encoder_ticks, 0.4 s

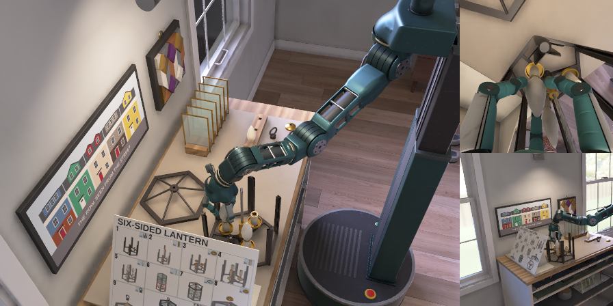R joints -53 56 55 -23 -82 -142, 475 457 973, -6 -1 -100, -98 -21 6, 35, tips 0 -26 153, 21 12 152, -23 13 153. Torso joints 672. Base. Camera 174 1265 2116, 23 -66 -71, -95 -30 -3
1450,2685,2679,1790,1109,429,35,0,-26,153,21,12,152,-23,13,153,672,0,0,2048

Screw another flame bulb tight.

1478,2648,2757,1947,1152,180,35,0,-26,153,21,13,152,-22,13,153,672,0,0,2048
